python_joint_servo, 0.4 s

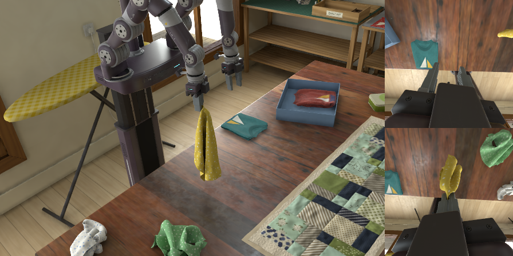R joints -14 42 -15 119 0 34 -1, 442 -96 426, 1 1 -100, 24 -97 0, 5. L joints 7 33 5 134 17 3 -34, 365 225 359, 9 0 -100, -16 -99 -1, 45. Torso joints 987. Base. Camera 1366 -1011 1214, -60 57 -56, 72 69 -9
right.servo_j([-0.238, 0.730, -0.265, 2.078, 0.006, 0.591, -0.010])
right.gripper.move(0.005)
left.servo_j([0.129, 0.583, 0.086, 2.332, 0.303, 0.052, -0.596])
left.gripper.move(0.045)
torso.move(0.987)
base.move(0.000, 0.000, 0.000)

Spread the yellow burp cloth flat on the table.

right.servo_j([-0.240, 0.744, -0.261, 2.039, 0.001, 0.610, -0.277])
right.gripper.move(0.000)
left.servo_j([0.033, 0.160, 0.826, 1.939, 0.629, 0.033, -0.802])
